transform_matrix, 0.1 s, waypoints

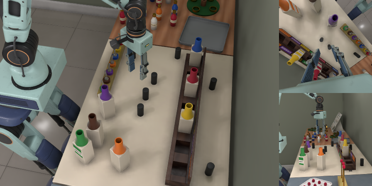R 426 66 1015, 1 1 -100, -84 54 -1, 48. Base. Camera 606 -750 1903, -13 62 -77, 98 20 0
matrix: -0.542 -0.841 0.011 0.426 -0.841 0.542 0.006 0.066 -0.011 -0.006 -1.000 1.015; gripper: 0.048
base: 0.000 0.000 0.000

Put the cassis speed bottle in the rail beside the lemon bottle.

matrix: -0.539 -0.843 0.001 0.379 -0.843 0.539 0.004 0.043 -0.003 0.001 -1.000 1.015
